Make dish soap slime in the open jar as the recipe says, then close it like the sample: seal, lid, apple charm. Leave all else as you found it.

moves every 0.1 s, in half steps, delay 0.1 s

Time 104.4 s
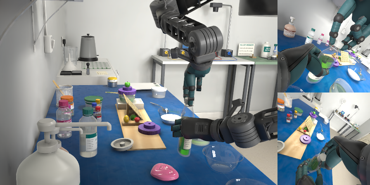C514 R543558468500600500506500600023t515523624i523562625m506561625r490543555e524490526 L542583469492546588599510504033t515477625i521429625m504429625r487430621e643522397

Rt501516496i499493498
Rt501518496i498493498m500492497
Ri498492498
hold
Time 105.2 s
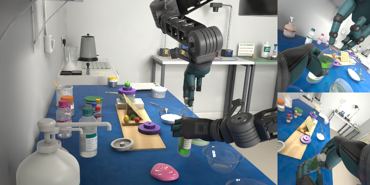C514 R543558468500600500506500600023t515523624i523561625m506561625r490543555e524490525 L542583469492546588599509504033t515477625i521429625m504429625r487430621e643522397

R500502500
hold
hold
R502504500
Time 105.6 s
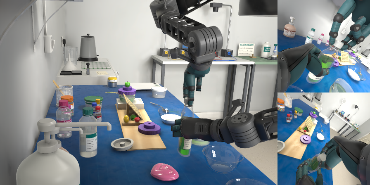C514 R543558468500600500506500600023t515523624i523562625m506561625r490543555e524490525 L542583469492546588599510504033t516477625i521429625m504429625r488430621e643522397

R502502500
R500500500
hold
R498500500t501516496i499493498m500493497
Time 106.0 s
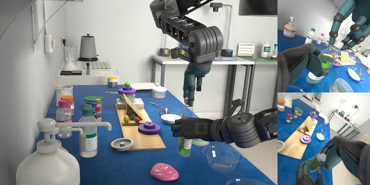C514 R543558468500600500506500600023t515523624i524562625m506561625r490543555e524490525 L542583469492546588599510504033t516477625i521429625m504429625r488430621e643522397

Rt500513497i499494498
hold
R500500498500504500500
R500500498500518500500e508518508
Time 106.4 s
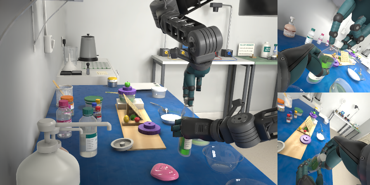C514 R543558468500600500506500600023t515523624i524561625m507561625r490543555e524490525 L542583469492546588599509504033t516477625i521429625m504429625r488431621e643522397

R502500499500538500500
R502502500500560500500
R500502500500574500500e497508524
R498502500500580500500e478476524
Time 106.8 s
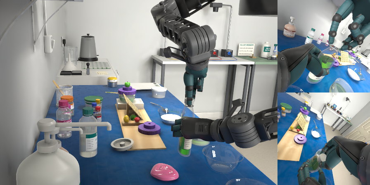C514 R543558467500600500537500593023t514523624i524561625m507561625r490543555e526495529 L542583469492546589599509504033t516477625i521429625m504429625r488430621e643522397

R499500498500582500500t502515497e478476532 Lt504464487m500513496r500504499
R500500498500582500500
R502502499498582500500t503516496i499494498
R500502500498582500500t502514498i499495499m499494498e502520564
